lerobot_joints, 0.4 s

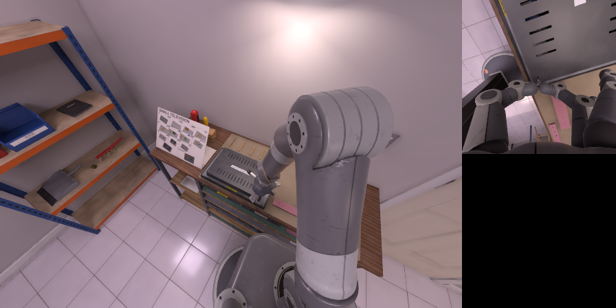R joints -44 28 -9 135 3 17 45, 382 213 953, 7 0 -100, 93 -36 7, 1, tips 0 -14 158, 30 116 164, 0 11 160, -30 114 164. Torso joints 881. Base. Head 28 52. Camera 5 193 1743, 54 29 -79, 47 -88 0
{"j1.pos": -43.7, "j2.pos": 27.7, "j3.pos": -9.3, "j4.pos": 135.0, "j5.pos": 3.3, "j6.pos": 16.6, "j7.pos": 45.3, "grip.pos": 1, "thumb_x.pos": 0.0, "thumb_y.pos": -14.1, "thumb_z.pos": 157.7, "index_x.pos": 30.3, "index_y.pos": 115.6, "index_z.pos": 164.0, "middle_x.pos": 0.0, "middle_y.pos": 10.6, "middle_z.pos": 160.2, "ring_x.pos": -30.3, "ring_y.pos": 114.4, "ring_z.pos": 164.5, "t1.pos": 880.8, "forward.pos": 0.0, "left.pos": 0.0, "turn_left.pos": 0.0, "pan.pos": 27.9, "tilt.pos": 52.0}

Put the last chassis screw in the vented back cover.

{"j1.pos": -31.4, "j2.pos": 29.1, "j3.pos": 0.4, "j4.pos": 136.3, "j5.pos": 8.3, "j6.pos": 10.7, "j7.pos": 39.4, "grip.pos": 0, "thumb_x.pos": 0.0, "thumb_y.pos": -12.6, "thumb_z.pos": 157.0, "index_x.pos": 30.3, "index_y.pos": 115.5, "index_z.pos": 164.1, "middle_x.pos": 0.0, "middle_y.pos": 8.7, "middle_z.pos": 158.8, "ring_x.pos": -30.3, "ring_y.pos": 114.5, "ring_z.pos": 164.4, "t1.pos": 880.8, "forward.pos": 0.0, "left.pos": 0.0, "turn_left.pos": 0.0, "pan.pos": 27.8, "tilt.pos": 51.9}
